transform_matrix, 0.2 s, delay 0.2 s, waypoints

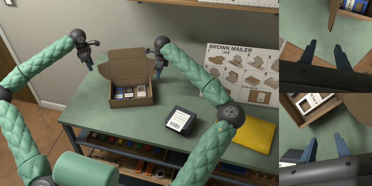R 846 -47 1106, -3 10 -100, 100 5 -2, 40. L 787 354 1134, 3 -14 -99, -94 -35 2, 42. Base. Camera -196 -347 2100, 64 26 -73, 31 -95 -7
right matrix: -0.047 0.999 -0.027 0.846 0.994 0.049 0.095 -0.047 0.096 -0.022 -0.995 1.106; gripper: 0.040
left matrix: 0.352 -0.936 0.028 0.787 -0.925 -0.352 -0.142 0.354 0.142 0.024 -0.990 1.134; gripper: 0.042
base: 0.000 0.000 0.000

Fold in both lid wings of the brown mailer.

right matrix: -0.310 0.949 -0.052 0.914 0.941 0.314 0.127 -0.062 0.137 -0.009 -0.991 1.128; gripper: 0.043
left matrix: 0.350 -0.936 0.028 0.790 -0.926 -0.351 -0.138 0.353 0.139 0.022 -0.990 1.129
base: -0.001 0.000 0.000
